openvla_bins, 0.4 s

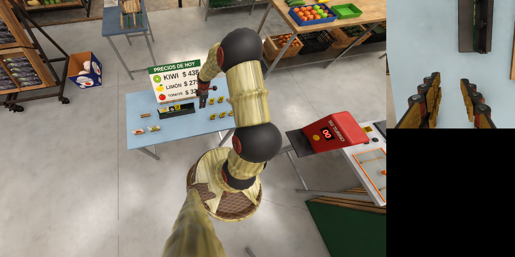R 64 -189 989, 0 38 93, -23 -90 36, 32. Camera 1012, 0 -37 -93

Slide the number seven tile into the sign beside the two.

203 138 125 130 126 127 62
